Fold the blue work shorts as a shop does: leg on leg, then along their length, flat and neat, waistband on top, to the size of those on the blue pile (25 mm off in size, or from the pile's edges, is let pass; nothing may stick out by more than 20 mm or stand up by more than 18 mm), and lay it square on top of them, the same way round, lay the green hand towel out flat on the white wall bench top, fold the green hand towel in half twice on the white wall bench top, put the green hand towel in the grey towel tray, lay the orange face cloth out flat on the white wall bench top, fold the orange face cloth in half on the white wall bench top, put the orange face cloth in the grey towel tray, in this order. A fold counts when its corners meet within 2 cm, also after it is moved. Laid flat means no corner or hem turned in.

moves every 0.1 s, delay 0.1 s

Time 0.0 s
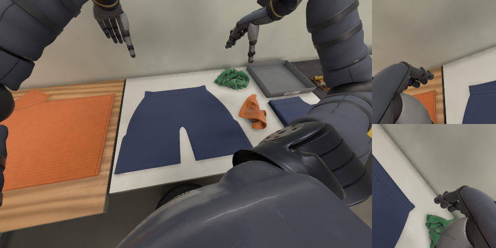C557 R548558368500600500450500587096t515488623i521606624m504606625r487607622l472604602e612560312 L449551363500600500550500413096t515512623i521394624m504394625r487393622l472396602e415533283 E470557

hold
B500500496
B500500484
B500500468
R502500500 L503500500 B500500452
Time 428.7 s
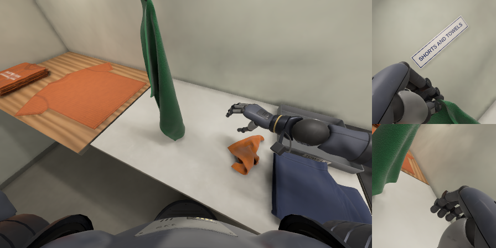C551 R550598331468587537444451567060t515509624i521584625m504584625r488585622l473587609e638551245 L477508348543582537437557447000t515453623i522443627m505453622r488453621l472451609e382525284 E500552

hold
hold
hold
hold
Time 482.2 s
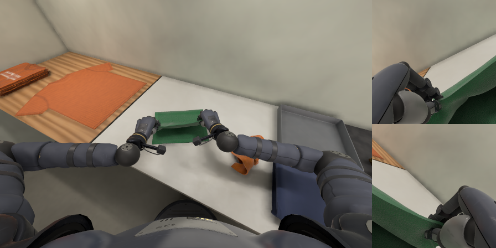C551 R517622349479582553483444581000t514540625i522551626m505551627r488547622l472549610e610594280 L465620338513583555495556417000t515453623i522444627m505452622r488453621l472451609e379577280 E500552

R500518488505500500500 L501524486504500500500
R500517490504500500500 L501522488504500501500
R500511494502500500500 L500514493503500501500
R500503498501500500500
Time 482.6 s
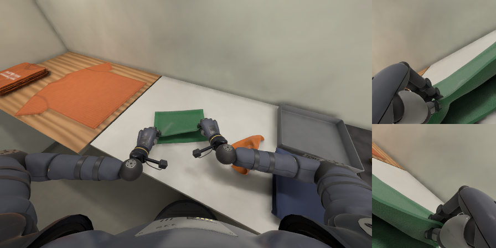C551 R517628345478579557484439578000t514540625i522551626m505551627r488547622l472549610e610598276 L465629332513579560495561421000t515453623i522444627m505452622r488453621l472451609e380584277 E500552

hold
L500500499
R500500500
R500502499501502500500 L501502498501498500500
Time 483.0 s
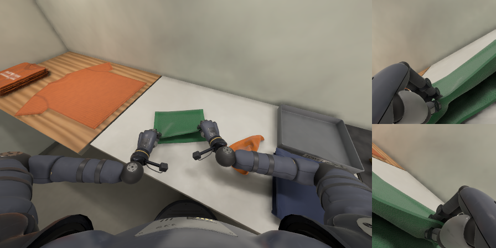C551 R517629344478579558484439577000t514540625i522551626m505551627r488547622l472549610e610599276 L465630332513579560495561421000t515453623i522444627m505452622r488453621l472451609e380584277 E500552

R500504497502505500500 L501504496502495500500
R500505495502506500500 L501506495502494500500
R499505495502505499500 L501505495502495501500e510510504
R499506496502504499500 L501505495502496501500e508508504
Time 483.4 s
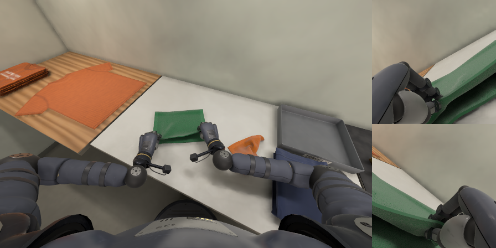C551 R517631343483577562489436576000t514540625i522551626m505551627r488547622l472549610e607603274 L466632330508577563500563422000t515453623i522444627m505452622r488453621l472451609e384589278 E500552

R500506496501503500500 L501505495
R500505496 L501506495500499500500
R500505496 L500505495
hold
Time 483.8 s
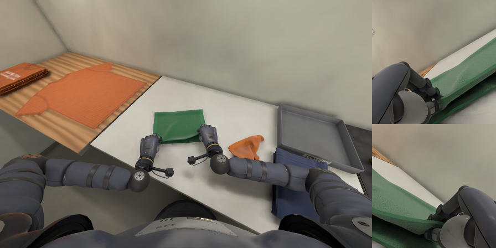C551 R517633341485576563491436576000t514540625i522551626m505551627r488547622l472549610e606605273 L466634328506577564502564423000t515453623i522444627m505452622r488453621l472451609e385591278 E500552

R500501499
hold
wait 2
R503500500 L501499500
R505501500498500499500 L502498500498500500500t505470482
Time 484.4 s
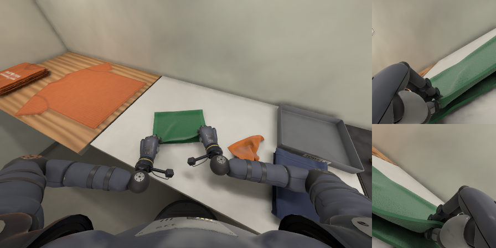C551 R518633341485576563491436576000t514540625i522551626m505551627r488547622l472549610e606605273 L466634328506577564502564423000t515453623i522444627m505452622r488453621l472451609e385591278 E500552

R504501500493500499500t504530486i498484493m500491495r500503500l500502500 L502498499493500500500t504479489i498520492m500501500r500497501l500497500
R501500499488500499500t502514494i499494497m499497497r500505500l499505500e502491509 L501499498488500499500t502495497i498509496m499496502r500494500l499494500
R500500498485500499500t502493499i500509500m499510499r500512500l500512500 L499499498485500499500t499514501i498495498m499487503r500483502l499486501
R500499498484500499500t502500499i502501499m500503499r500505500l500505500 L499499498484500499500t499511502i493499499m499493503r500493500l500495500
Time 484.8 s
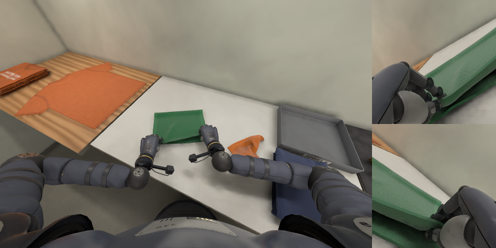C551 R519634340486585550490448585000t514540625i521554626m503553626r488552622l471554610e607602276 L466634327507586551502551414000t514452622i524443626m504449623r488446622l472445610e384588279 E500552

R501499497485500499500t502491499i501511499m501511499r500510500l500508500 L500499498485500499500t501522503i496492498m500491501r500490500l501489500
R500498497486500499500t500495500i501504499m501504500r500504500l501504500 L501499497486500499500i497498498m500494501r500498499l501496499e498488507
R500498497488500499500t500488500i500511500m500511500r500508499l500509500 L500498497488500499500t500514500i497489497m501483500r500492499l500488500
R500499497490500499500t500496500i500503500m500503500r500504500l501506500 L500498497490500499500t500501500i498495499m500489502r500497500l500496500
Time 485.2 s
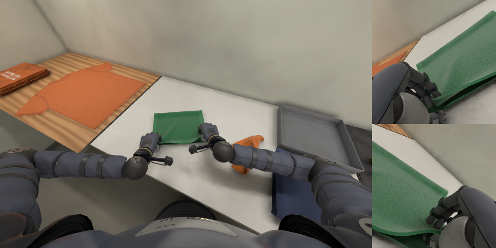C551 R519634338487594531490467594015t515532624i522562625m504562625r488561622l472562610e607598280 L466634325508594532503532405021t515473625i520434625m504439624r487438622l472436609e383583281 E500552

R500499497492500499500t500489500i499510500m500510500r500512500l501509500 L500499496491500499500t500506500i498489499m501481501r500490500l500490500
R500499496493500500500t500497500i500503500m500503500r500505500l500505500e500493507 L500499496493500500500t500503500m501486501r500493500
R501499496494500500500t500489500i500511500m500511500r500511500l500511500 L500499497494500500500t500511500i499489499m501479500r500489500l500488500
R501500496494500499500t500497500i500503500m500503500r500503500l500504500 L500499497495500500500t500505500i499497499m501486500r500494500l500495500
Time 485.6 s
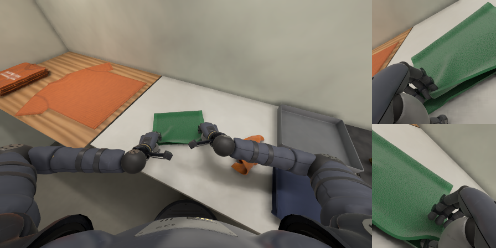C551 R519634336488597521489478597031t515524624i521570625m504570625r488570621l472572610e607596282 L466634323509597521503521402042t515479624i520419624m504424624r487428622l472425610e382581282 E500552

R500499496495500499500t500489500i500510500m500510500r500511500l500511499 L500499496496500500500t500510500i499494499m502482499r500489500l501492500
R500499496497500500500t500497500i500503500m500502500r500503500l500503499 L500499496497500500500t500505500i499500500m502488500r500494500l500495500
R500496497498500500500t500489500i500510500m500510500r500511500l500511500 L500496497497500500500t500508500i499498500m502487499r500492500l500492500
R501492498498500500500l500507500 L500492497i499501501m502491500
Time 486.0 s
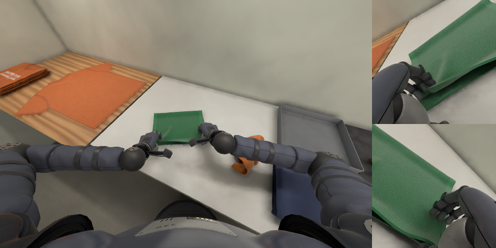C551 R520633335489598516489483598047t515516624i521578625m504577625r487578622l472581609e607595283 L466633322509598516503516401062t515487625i520410624m504410624r487418622l472416610e382580283 E500552

R500488499m500507500 L500489498i499503501m501494500
R500488499i500503500 L500488500i499505501m501498501
R500492499l500501500 L500492500i499507501m501500501
Li499507501m501502501
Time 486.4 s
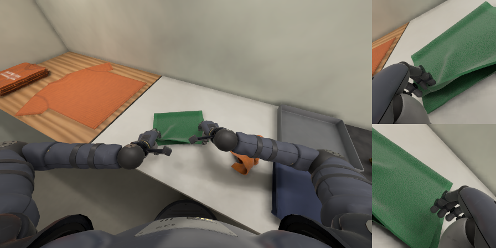C551 R520629334488598515489484598060t515509624i521584625m504584625r487585622l472586609e607593285 L466629321509598516503515401066t515491625i520412625m504407625r487415622l472413610e382579283 E500552

Li500506501m501504501
Li500505501m501504501
Li500504500m500504501
Lm500504500
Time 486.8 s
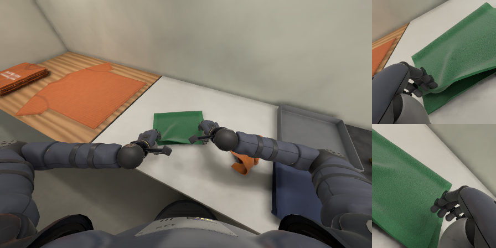C551 R520629334488598515489484598060t515509624i521584625m504584625r487585622l472587609e607593285 L466629321509598516503515401061t515491625i521417626m505412626r487415622l472413610e382579283 E500552

hold
Lm500503500
Lt500498500i500502500m500504500r500503500l500502500
L500500501502500500500t500496500i500501500m500505500r500504500l500504500
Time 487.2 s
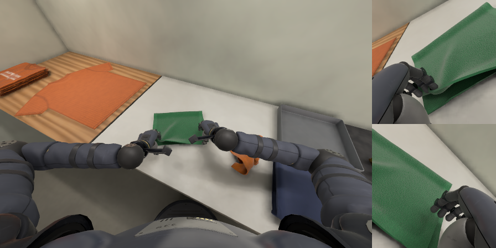C551 R520629334489598515489484598060t515509624i521584625m504584625r487585622l472587609e607593285 L466629321509598516503515401058t515491625i521420625m504415626r487415622l472414610e382579283 E500552

L500500503504500500500i500502500m500501500r500507500l500507500
L500501504504500500500t501485498i500508499m500504499r500507500l500507499
L500501503504500500500t500495500i500505500m500507500l500503499
L500501503505500500500t500496500i500505500m500505500r500505500l500503500
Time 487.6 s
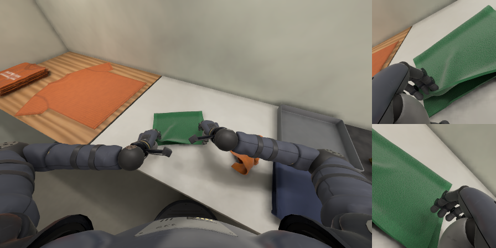C551 R520629334489598515489484598060t515509624i521584625m504584625r487585622l472587609e607593284 L466629323509597521503521402042t515480624i521425625m504420625r487423622l472422609e382580283 E500552

L500501503505500500500t500498500i500504500m500507500r500505500l500506500e501501500
L500502504506500500500t500497500i500504500r500505500e501501501
L500502505507500501500t500493500i500505500m500508500r500505500e501503500
L500502504507500501500t500491500i500504500m500511500r500505500l500505500
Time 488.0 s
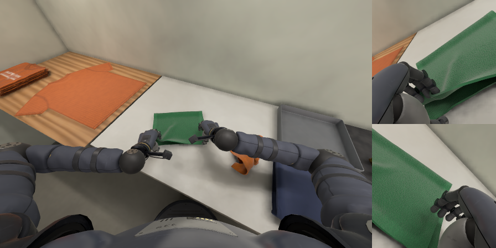C551 R520629334489598515489484598060t515509624i521584625m504584625r487585622l472587609e607593284 L466630325508595530503530405034t515478624i521430625m504427625r487429622l472427609e383581282 E500552

L500501504507500500500t500494500i500507500m500508500r500505500l500505500
L500501504507500500500t500492500i500504500m500506499r500505500l500505500
L500500504507500500500i500506500m500506499r500508500l500505500
L500500504507500501500t500494500m500505500r500505500l500505500
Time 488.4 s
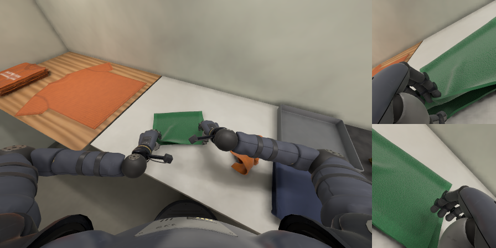C551 R520629334489598515489484598060t515509624i521584625m504584625r487585622l472587609e607594284 L466630327508591540503540408017t515469624i521437625m504436625r487436622l472433609e383583281 E500552

L500500504506500501500i500504500m500505500r500505500l500505500
L500500503505500500500t500497500i500504500m500505500r500505500l500505500
L500499502503500500500t500497500i500504500m500505500r500505500l500505500
L500499501502500500500t500496500i500504500m500505500r500506500l500505500
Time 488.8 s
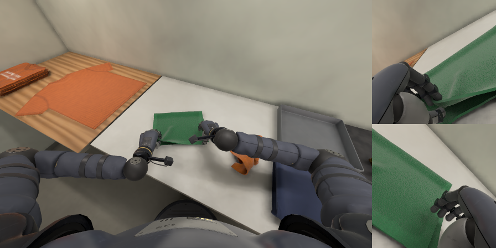C551 R520629334488598515489484598060t515509624i521584625m504584625r487585622l472587609e607594284 L466630329507588546502546411008t516465624i521442625m504442625r487442622l472440609e383585281 E500552

L500499501t499496500i500504500m500505500r500506500l501505500
Lt499496500i500504500m500506500r500506500l501505500
Lt500496500i500504500m500506500r500506500l500505500
Lt500495500i500505500m500506500r500505500l500505500
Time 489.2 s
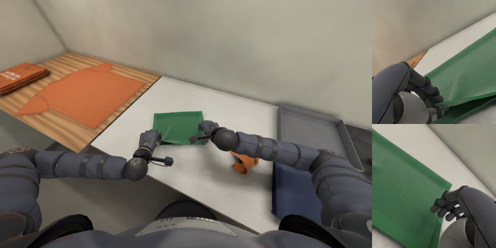C551 R520629334488598515489484598060t515509624i521584625m504584625r487585622l472587609e607594284 L466630329507588547503547412000t515462625i521446626m504448626r487449622l473446609e383585281 E500552

Lt500493499i500506499m500506499l500505500
Lt500492499i500507498
Lt500490498i499506498
Lt502478491i498513495m501505497l500501500
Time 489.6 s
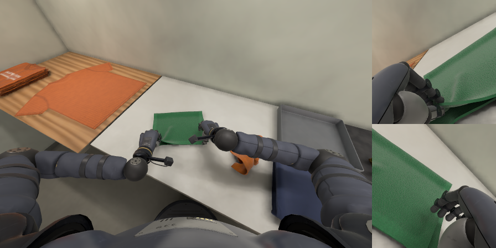C551 R520629334488598515489484598060t515509624i521584625m504584625r487585622l472587609e607594284 L466630329507588547503547412000t515461626i522447626m504453625r487453622l472450609e383585281 E500552

Lt504466483i497520491m501508495
Lt505461478i497524489m501509494
L500499500m501507496
Lt505465480
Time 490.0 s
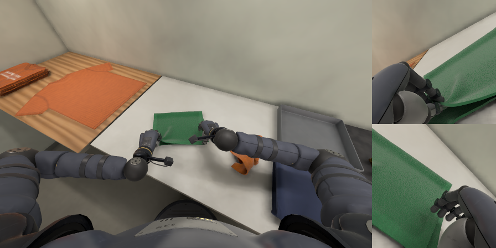C551 R520629334489598515489484598060t515509624i521584625m504584625r487585622l472587609e607594284 L466630329507588547503547412000t515456624i523447627m505456623r487453622l472451609e383585281 E500552

hold
hold
hold
R498501496503500501500t500503500i500499500m500499500r500498500l500498500 L500495501500502500500
R496502493506501502500t500509500i500496500m500498500r500496500l500496500 L500491503500504499500
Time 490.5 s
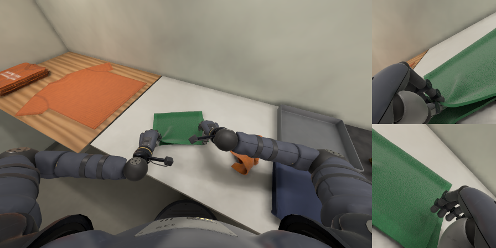C551 R520629334488598515489484598060t515509624i521584625m504584625r487585622l472587609e607594284 L466630329507588547502547412000t515456624i523446627m504457623r487453622l472451609e383584281 E500552

R495502491508502503500t500505500i500497500m500499500 L501489504500504498500
R495502492508501503500t501514499i500492500m500496500r500496500l500497500 L501489504500504498500
R496502493507501502500t500502500i500498500m500499500 L501489504499504499500
R496503494507500502500t501511499i500494500m500496500r500497500l500497500 L502489504499504499500
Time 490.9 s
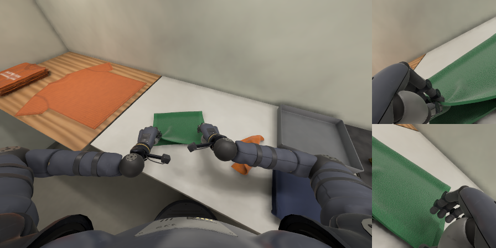C551 R517630331485595526492473596046t515519624i521579625m504582625r488580622l472582609e607598280 L467625331512588546498547412000t515456624i523447627m504457623r487453622l472451609e380580280 E500552

R496503495507499502500t499495501i500499500m500496500 L502489504500502498500
R496504496507497502500t500497500i500498500r500497500l500497500 L502489504500501498500e499492503
R497504497507496502500m500497500 L503489504500501499500e500492505
R497505498507496503500t499500500i500498500m500496500r500497500l500497500 L503490504500501499500
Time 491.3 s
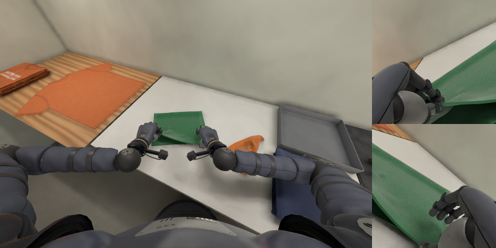C551 R515631329481592535490462592044t515518624i521576625m504578625r488577622l472579609e608601276 L468620333515588545496546411000t515456624i523447627m504457623r487453622l472451609e379577281 E500552

R497505498507496502500t500506500i500497500m500499500 L504490503
R497505498507497502500t500501500i500498500m500498500 L503490503500501499500
R498503498504498501500t501508499i500496499m500498499 L502493502
Rt500498500i500501500m500499500
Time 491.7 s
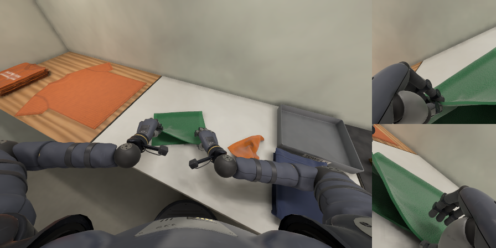C551 R514633329477587543487453587039t515521624i521574625m504575625r488575622l472577609e609602273 L469616334517588545495546411000t515456624i523447627m504457623r487453622l472451609e379575282 E500552

Ri500501500
hold
hold
hold
